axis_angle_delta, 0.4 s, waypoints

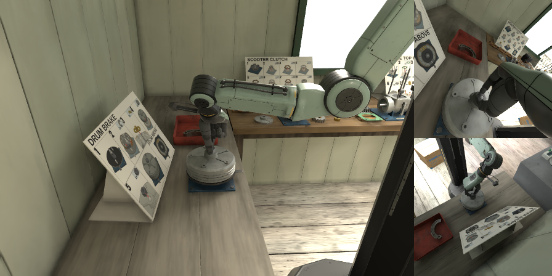R 489 -329 134, 1 0 -100, -57 -82 0, 7, tips 12 37 147, 22 75 150, 8 52 82, -13 49 73. Camera 729 441 575, -25 -85 -45, -96 29 0

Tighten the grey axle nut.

position: -0.3 0.1 0.0; rotation: -0.02 0.05 -1.00 12.6; gripper: 0.0; thumb: 1.5 4.1 -1.9; index: 0.8 -4.2 -2.2; middle: 0.0 0.1 -0.6; ring: -0.1 0.1 -0.5
